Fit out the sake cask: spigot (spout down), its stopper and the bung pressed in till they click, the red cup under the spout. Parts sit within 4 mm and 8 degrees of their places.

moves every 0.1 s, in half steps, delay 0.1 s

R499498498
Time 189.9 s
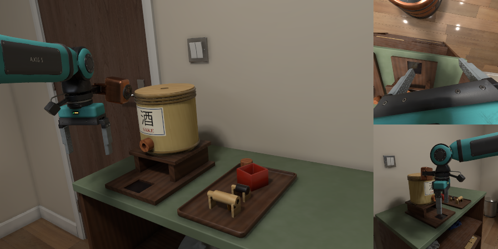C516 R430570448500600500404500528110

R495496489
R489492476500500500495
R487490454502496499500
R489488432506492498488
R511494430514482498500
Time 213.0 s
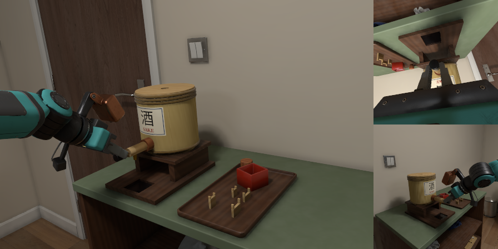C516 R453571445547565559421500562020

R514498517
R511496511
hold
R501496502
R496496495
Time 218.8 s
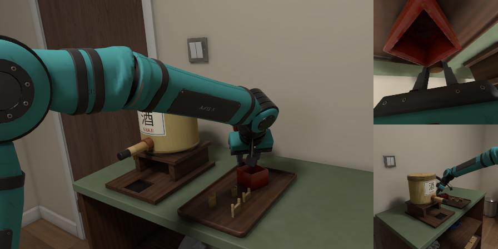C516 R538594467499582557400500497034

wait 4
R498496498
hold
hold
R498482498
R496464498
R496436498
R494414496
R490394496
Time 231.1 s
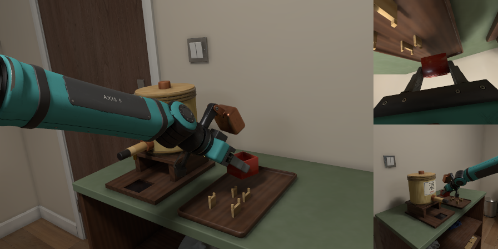C516 R523583440564564542445500583059

R370494468500484500500
R367498470502482501500
R366502473502482501500
R367504475500482503500
R367506479499484502500
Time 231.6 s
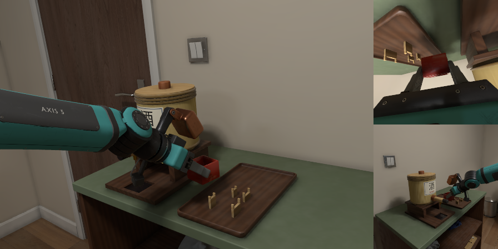C516 R496582433559564550435500576059

R367508483499484502500
R363510487500484500500
R364512490500484503500
R366514494500484503500
R367516495500484503500
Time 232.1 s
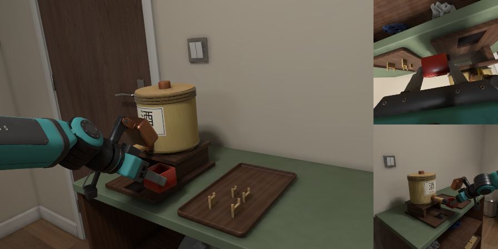C516 R469584430553564555428501569059

R376516499500486500500
R388516501501488501500
R412514502501490502500
R436510504
R463506502
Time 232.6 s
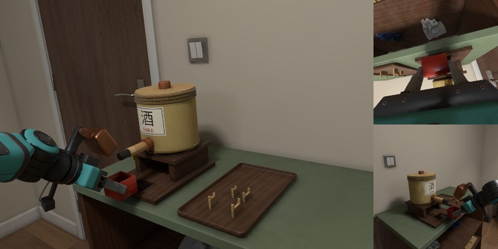C516 R447587430549564560422500563059

R481502502498498501500
hold
hold
hold
hold
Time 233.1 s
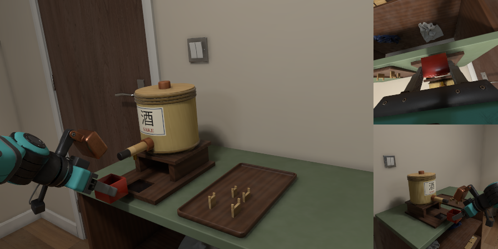C516 R443588431547565560421500561059

E500492
E500468
E500435
E500403
E500382
E500377
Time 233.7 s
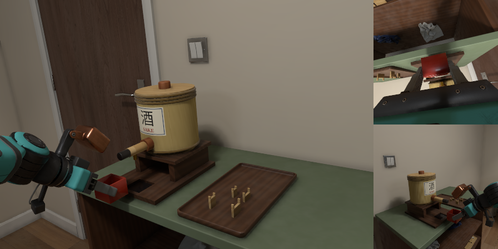C516 R443588431547565560421500561059

E500390
E500419
hold
hold
hold
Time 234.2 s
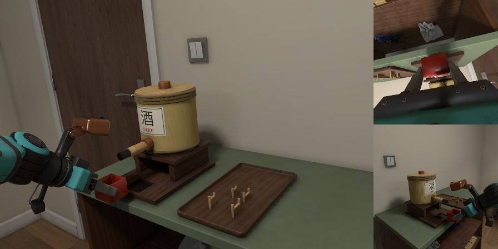C516 R443588431547565560421500561059

hold
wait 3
R509498508
R518500524
R533502543501498502500
R543504555
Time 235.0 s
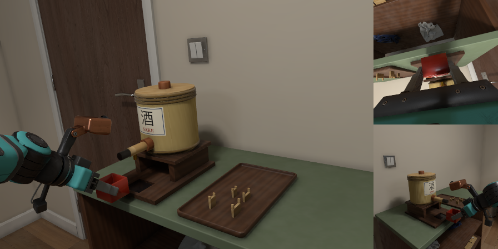C516 R444588432547565560421500561059

R549506560501498502500
R549504561
R545502556
R540500550
R529504535
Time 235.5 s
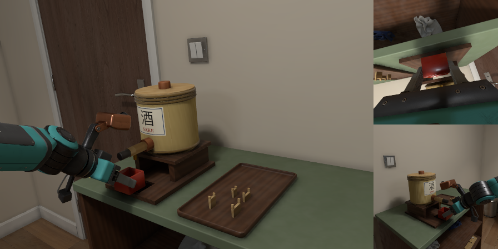C516 R453590444545565561420499560059

R517512522
R507516510
R502516503
R502510499
hold
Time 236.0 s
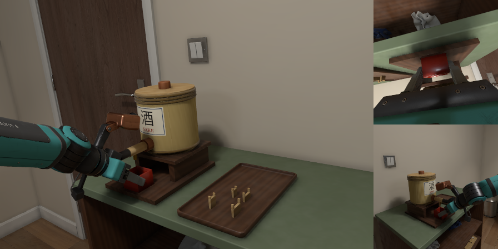C516 R457592449546565561420499561059

R499502498
hold
hold
R499500498500500503500
hold
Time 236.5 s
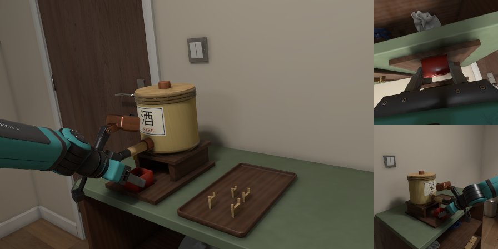C516 R457593449546564561420499561059

hold
hold
R499500498498500501521
hold
hold
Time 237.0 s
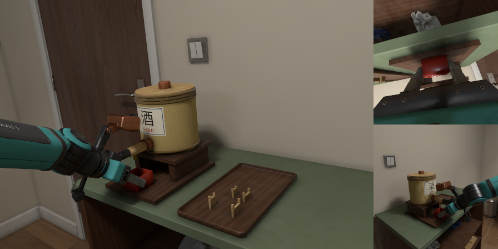C516 R457593449546565561420499561080

hold
R495496494
R487494483
R474490467
R462486451
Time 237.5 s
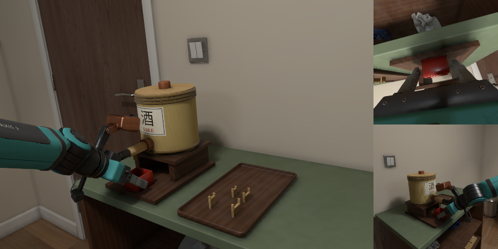C516 R456593448545565561420499561080

R453476438
R445464429
R444454427
R447450430
R455452441
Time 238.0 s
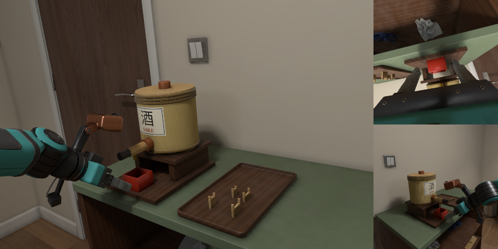C516 R447588437546565561420499561080

R465462454
R479474469
R488486484
hold
hold
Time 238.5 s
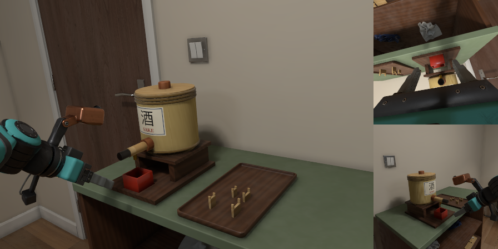C516 R440581428546565561420499561080

hold
hold
hold
hold
hold
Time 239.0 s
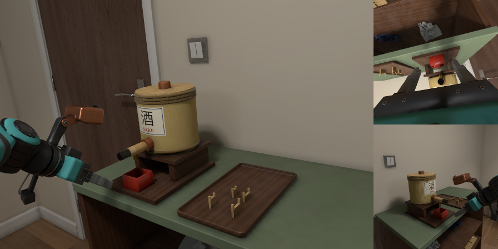C516 R440581428545565561420499561080

hold
hold
hold
hold
hold
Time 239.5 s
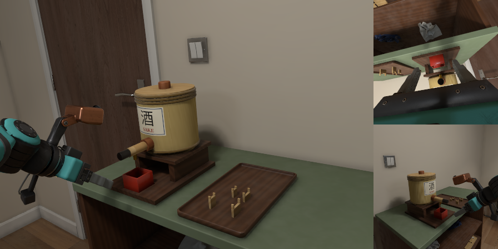C516 R440581428545565561420499561080

done
